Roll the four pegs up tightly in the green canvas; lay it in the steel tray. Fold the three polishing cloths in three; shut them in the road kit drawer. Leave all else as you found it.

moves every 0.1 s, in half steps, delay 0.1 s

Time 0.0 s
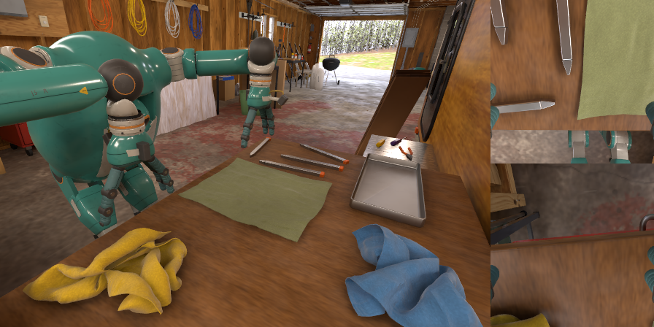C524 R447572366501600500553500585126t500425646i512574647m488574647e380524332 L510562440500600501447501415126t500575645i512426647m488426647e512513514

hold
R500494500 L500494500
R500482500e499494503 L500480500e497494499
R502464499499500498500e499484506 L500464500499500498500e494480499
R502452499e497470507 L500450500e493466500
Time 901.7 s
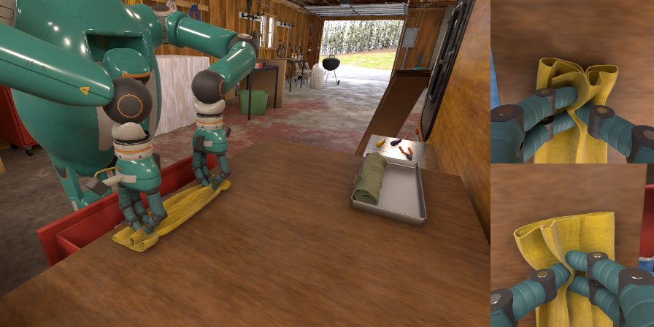C524 R455578353500600500414500551000t500490644i512502645m488502644e392487327 L480579397500600500586500449000t500510644i512497645m488496644e497504468

R496476498 L501476504
R497478500 L501478504
R497486500 L501486504
R499494498 L501494502
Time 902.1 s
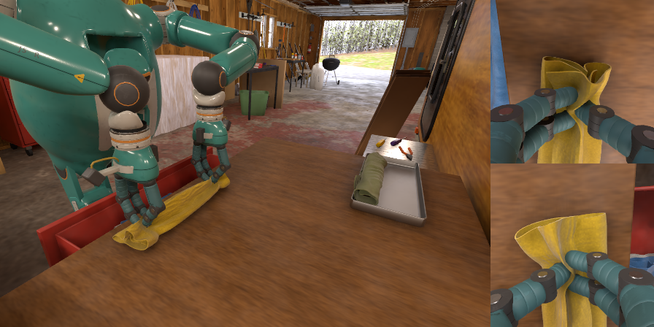C524 R454573353500600500414500551000t500490644i512502645m488502644e391485327 L480574398500600500586500449000t500510644i512497645m488496644e498501468

hold
hold
hold
R495476506 L494478509
R489456516 L488458517501498502500
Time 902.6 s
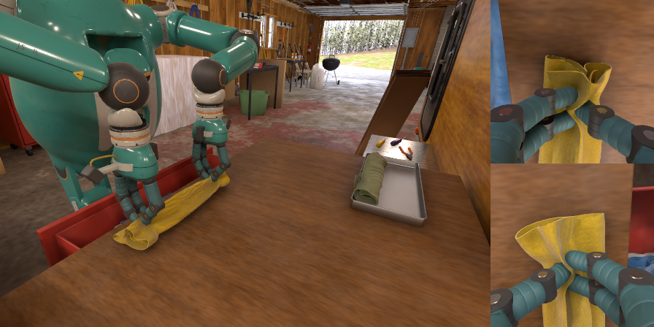C524 R454573353500600500414500551000t500490644i512502645m488502644e391484327 L480574398500600500586500449000t500510644i512497645m488496644e498501468

R484462525 L485462524
R480484533 L479484531
R479494541 L476494541
R476498548 L476498548
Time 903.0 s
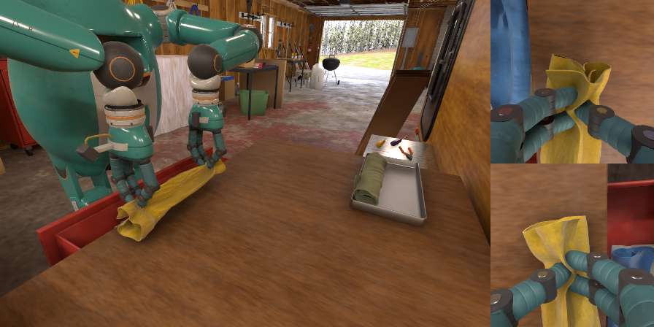C524 R451566358500600500414500551000t500490644i512502645m488502644e389481326 L476567403500600500586500449000t500510644i512497645m488496644e500497472

R474498552500498500500e508494504 L474500555
R473500553e511494504 L472502556
R476500554 L474502555
R477504553501500502500 L477504553
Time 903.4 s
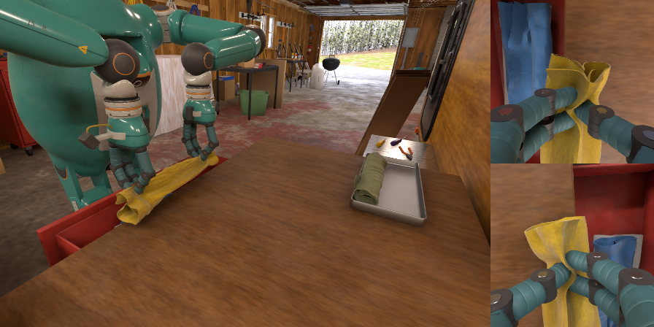C524 R445565369500600499413500550000t500490644i512502645m488502644e390479327 L471566414500600500586500449000t500510644i512497645m488496644e503497480

R477508553 L478508554502498499500
R477516553 L478516554
R480522550 L480522553
R482524546 L484526548
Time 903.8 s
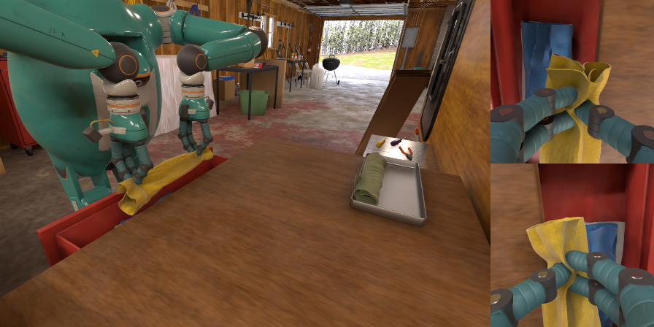C524 R440567381500600500413500550000t500490644i512502645m488502644e394482328 L466568426500600500587500450000t500510644i512497645m488496644e505498487

R485530539 L486530538
R487536530 L489536531
R490546523500498500500 L491546524
R490554520 L491554522
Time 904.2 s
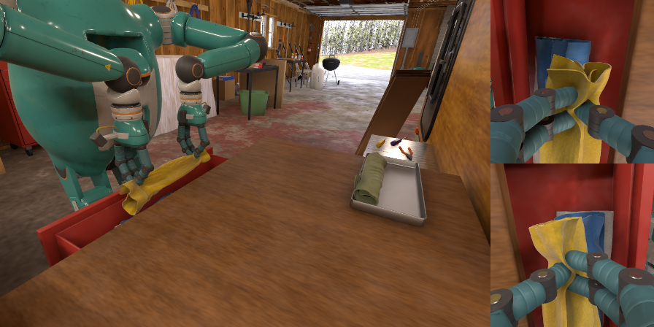C524 R437574389500600500413500550000t500490644i512502645m488502644e400488331 L462575434500600500587500450000t500510644i512497645m488496644e505502493

R491560512 L493560513e493532508
R492560506 L493560508e491530502
R492556503 L495556504
R494548502 L497550502
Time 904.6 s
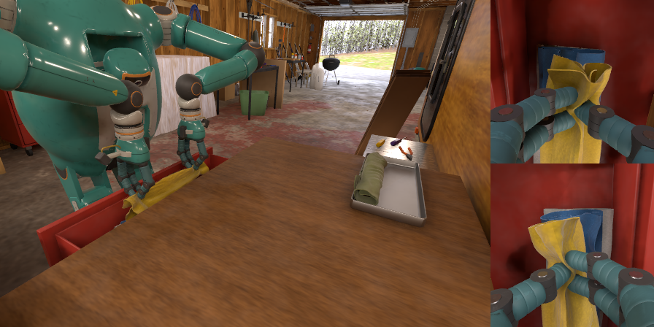C524 R436586392499600500413500549000t500490644i512502645m488502644e402497333 L460587438500600501587500450000t500510644i512497645m488496644e504509495

R497530500 L500530503
hold
hold
hold
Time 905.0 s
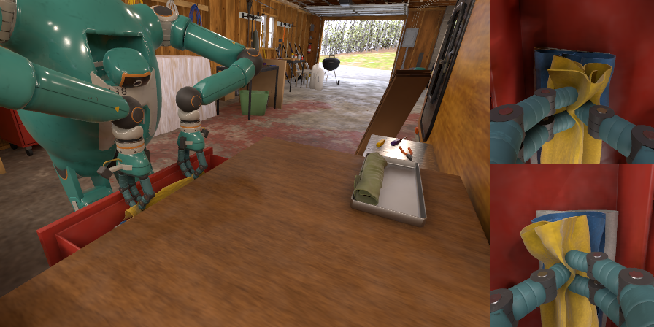C524 R435593393500600500413500549000t500490644i512502645m488502644e403502334 L460594438500600501587500450000t500510644i512497645m488496644e502514495

L500500500
R500502500 L500502500
R500506500 L500506500
R498510501 L502508499
R498510501 L502510499
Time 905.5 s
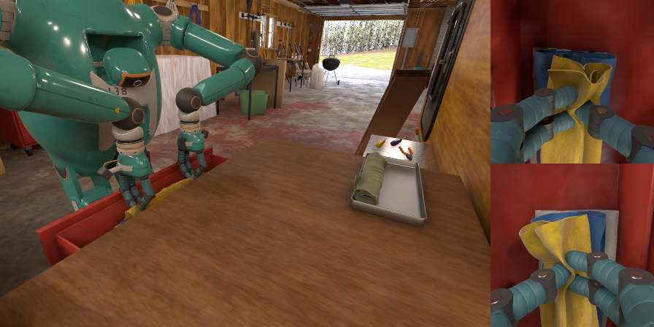C524 R435594393500600500413500549000t500490644i512502645m488502644e403503334 L460595438500600501587500450000t500510644i512497645m488496644e502514495

R498510501 L500512500
R498512501 L500512500
R498512501 L500512500
R500510500 L500510500
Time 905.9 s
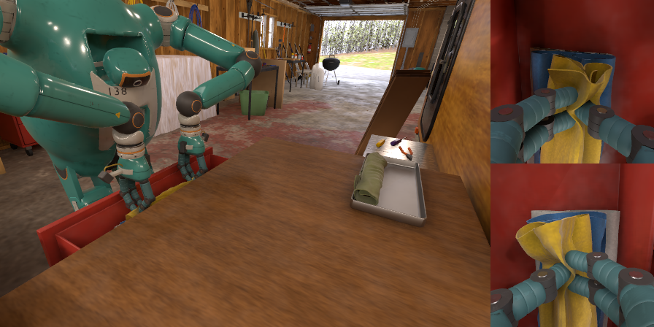C524 R435596393499600500413500549000t500490644i512502645m488502644e403504335 L460597438500600501587500450000t500510644i512497645m488496644e502515495

R500510500 L500510500
R500512500 L502512499
R502512499 L502512499
R502512499 L500510500
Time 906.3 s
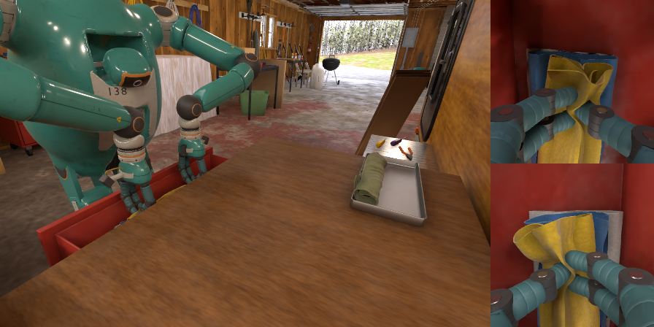C524 R435599393500600500413500549000t500490644i512502645m488502644e403506335 L460600438500600501587500450000t500510644i512497645m488496644e501517495

R502510499 L500510500
R502510499 L500512500
R503510498 L500512500
R503512498 L500510500
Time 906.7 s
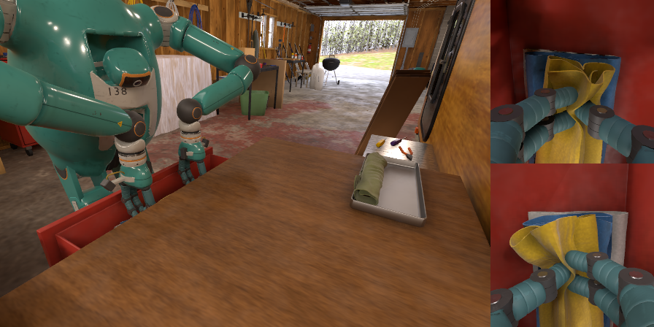C524 R435601393499600500413500549000t500490644i512502645m488502644e403507336 L460602438500600501587500450000t500510644i512497645m488496644e501518495

R503512498 L500510500
R500512497 L500510500
R500510497 L502510499
R502510499 L502512499
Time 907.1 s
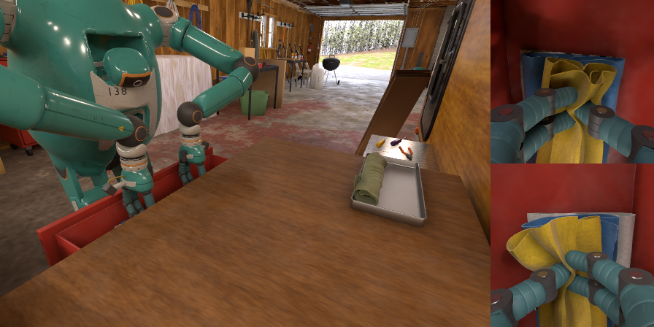C524 R436603393499600500413500549000t500490644i512502645m488502644e403509336 L460604438500600501587500450000t500510644i512497645m488496644e500520495

R502512499 L501512502
R502512499 L501512502
R503510498 L501512502
R502508499 L500508500
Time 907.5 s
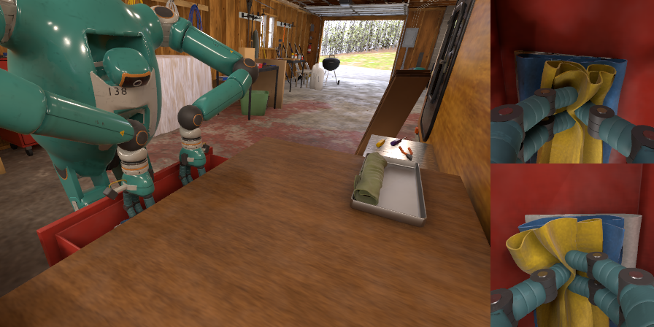C524 R436606392500600500413500549000t500490644i512502645m488502644e403510337 L460607438500600501587500450000t500510644i512497645m488496644e499521495

L500504500
hold
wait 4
R502502499 L501502502
R502504499
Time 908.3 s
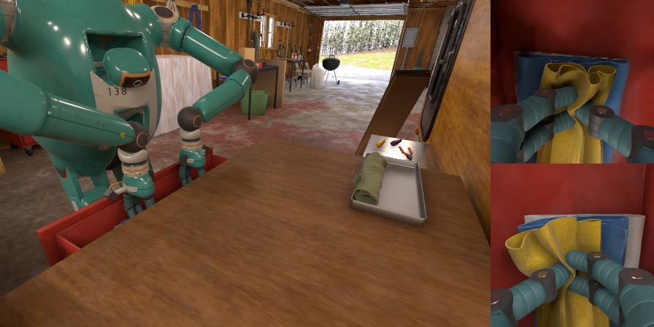C524 R436607392500600500413500549000t500490644i512502645m488502644e403511337 L460608438500600501587500450000t500510644i512497645m488496644e499522494

L500504500
hold
R500502500
hold
R500504500 L501502502
